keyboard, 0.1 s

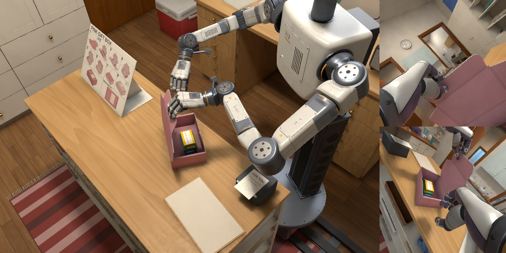R -105 1116 1146, -7 97 -25, -25 -26 -93, 34, tips 15 23 124, 21 71 125, 4 72 125, -12 71 122, -27 74 109. L -140 993 908, -68 72 -14, 73 68 2, 0, tips 15 -38 124, 21 -52 126, 4 -50 125, -13 -49 122, -28 -50 110. Base. Camera 2092, -6 77 64, 100 7 0

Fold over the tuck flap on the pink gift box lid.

R> x1 L> d3 f3 k1 j4
